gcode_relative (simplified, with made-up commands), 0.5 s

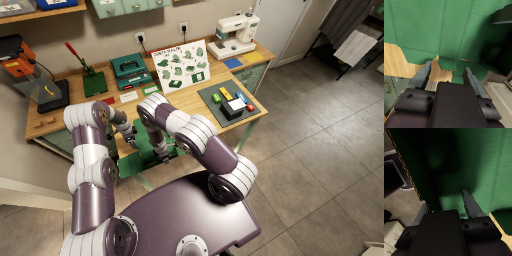R 384 -29 14, 1 -1 -100, 100 -1 1, 68. L 525 103 85, -1 0 -100, -100 1 1, 79. Base. Camera 2 -30 878, 49 -23 -84, -43 -90 0

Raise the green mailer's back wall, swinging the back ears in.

T1 G91 G1 X-0.2 Y0.0 Z-2.4 A0.0 B0.0 C0.0 S68.4
T2 G91 G1 X-4.7 Y2.2 Z-35.3
